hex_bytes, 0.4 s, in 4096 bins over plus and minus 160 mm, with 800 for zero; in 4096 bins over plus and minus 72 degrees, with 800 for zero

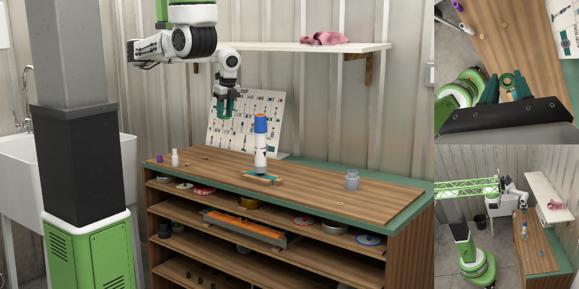R 18 366 1822, -11 98 17, 82 -1 58, 34. Base. Camera 607, -1 26 97, 100 3 0

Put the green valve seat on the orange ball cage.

47B8604FC800800800FD6800800800
